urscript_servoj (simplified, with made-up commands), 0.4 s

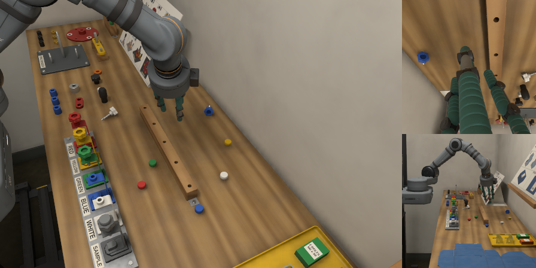R joints -59 79 37 92 15 58 4, 582 99 130, 21 34 -92, -82 -45 -35, 50. Torso joints 787. Base. Camera 318 -529 672, 36 63 -69, 89 -46 4
servoj([-1.0345, 1.3782, 0.6484, 1.6096, 0.2602, 1.0186, 0.0708])
rq_move(155)
set_torso([0.787])
set_base([0.000, 0.000, 0.0000])

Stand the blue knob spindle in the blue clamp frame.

servoj([-0.8923, 1.1611, 0.9078, 1.2802, 0.3579, 1.0473, -0.3230])
set_base([0.000, 0.000, -0.0001])
